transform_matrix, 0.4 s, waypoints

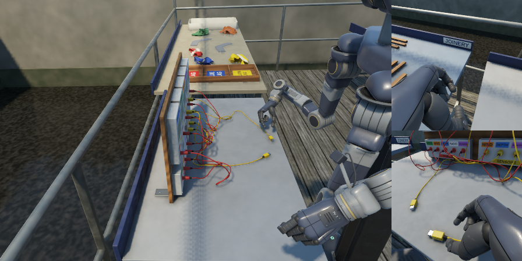R 339 -335 56, -25 62 -74, 91 41 4, 16, tips 15 25 124, 15 68 126, 6 44 74, -10 40 66, -21 39 60. L 297 461 242, 49 -37 -79, -64 -77 -3, 15, tips 17 -26 106, 17 -68 108, 7 -44 74, -10 -40 66, -22 -39 60. Base. Camera 390 963 809, 22 -82 -53, -97 -24 -3
right matrix: -0.323 0.913 -0.248 0.339 0.669 0.406 0.623 -0.335 0.670 0.035 -0.742 0.056; gripper: 0.016; thumb: 0.015 0.025 0.124; index: 0.015 0.068 0.126; middle: 0.006 0.044 0.074; ring: -0.010 0.040 0.066; little: -0.021 0.039 0.060
left matrix: 0.595 -0.637 0.490 0.297 -0.518 -0.770 -0.373 0.461 0.615 -0.032 -0.788 0.242; gripper: 0.015; thumb: 0.017 -0.026 0.106; index: 0.017 -0.068 0.108; middle: 0.007 -0.044 0.074; ring: -0.010 -0.040 0.066; little: -0.022 -0.039 0.060
base: 0.000 0.000 0.000

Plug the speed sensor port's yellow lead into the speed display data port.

right matrix: -0.335 0.905 -0.263 0.326 0.662 0.425 0.618 -0.298 0.670 0.033 -0.741 0.020; index: 0.015 0.069 0.126; middle: 0.006 0.043 0.074; ring: -0.010 0.041 0.066
left matrix: 0.595 -0.637 0.490 0.297 -0.517 -0.770 -0.374 0.462 0.615 -0.031 -0.788 0.242; gripper: 0.014; little: -0.021 -0.039 0.060
